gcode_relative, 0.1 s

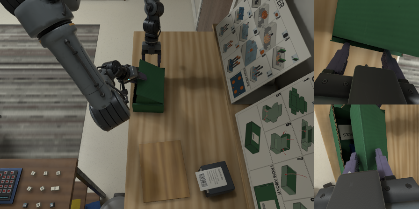R 256 -46 914, 52 35 -78, 83 1 56, 38. L 308 87 863, -2 -42 -91, -100 0 2, 70. Base. Camera 316 -733 1831, 2 51 -86, 100 -1 1

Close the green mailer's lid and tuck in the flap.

T1 G91 G1 X-2.3 Y0.3 Z-5.5 A0.0 B0.0 C0.0 S36.2
T2 G91 G1 X0.0 Y0.0 Z0.0 A0.0 B0.0 C0.0 S70.5
